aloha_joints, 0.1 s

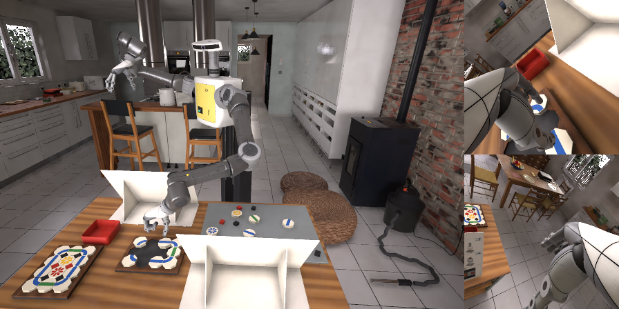R joints 95 59 -48 107 -101 102 -114, 549 -119 1444, 0 0 -100, 100 0 0, 104, tips 9 -10 133, 25 112 135, 7 113 135, -11 113 131. L joints 22 54 -29 83 84 -49 -42, 633 421 918, 5 -4 -100, -68 73 -6, 37, tips 13 -14 134, 16 -88 136, 7 -47 80, -11 -43 71. Torso joints 915. Base. Camera 893 1291 1609, -56 -74 -37, -80 60 1
[0.391, 0.945, -0.505, 1.447, 1.464, -0.863, -0.725, 0.36, 0.013, -0.014, 0.134, 0.016, -0.088, 0.136, 0.007, -0.047, 0.080, -0.011, -0.043, 0.071, 1.650, 1.029, -0.840, 1.876, -1.769, 1.780, -1.998, 1.00, 0.009, -0.010, 0.133, 0.025, 0.112, 0.135, 0.007, 0.113, 0.135, -0.011, 0.113, 0.131, 0.915, 0.000, 0.000, 0.000]

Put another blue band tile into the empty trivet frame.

[0.316, 1.012, -0.448, 1.469, 1.627, -0.949, -0.955, 0.36, 0.012, -0.014, 0.134, 0.016, -0.087, 0.136, 0.007, -0.047, 0.080, -0.011, -0.043, 0.071, 1.650, 1.029, -0.841, 1.875, -1.770, 1.779, -1.999, 1.00, 0.009, -0.010, 0.133, 0.025, 0.112, 0.135, 0.007, 0.113, 0.135, -0.011, 0.113, 0.131, 0.915, 0.000, 0.000, 0.000]
